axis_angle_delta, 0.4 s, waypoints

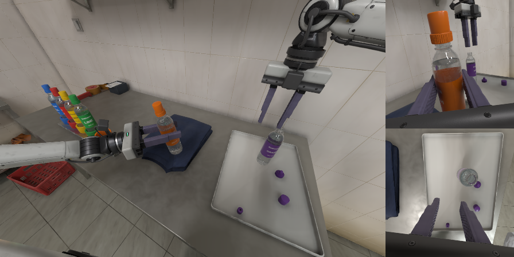R 537 -145 255, 0 1 -100, -31 -95 -1, 44. L 474 161 209, 54 -84 2, -84 -54 0, 47. Base. Head 14 40. Camera 153 20 504, 74 18 -64, 24 -97 0

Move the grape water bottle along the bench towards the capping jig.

right position: 3.8 -6.0 -2.5; rotation: -0.07 -0.05 -1.00 8.1
left position: 6.5 9.8 0.7; rotation: -0.10 -0.07 0.99 17.0; gripper: 4.3
base: 0.0 0.0 0.0
head: 0.1 0.0
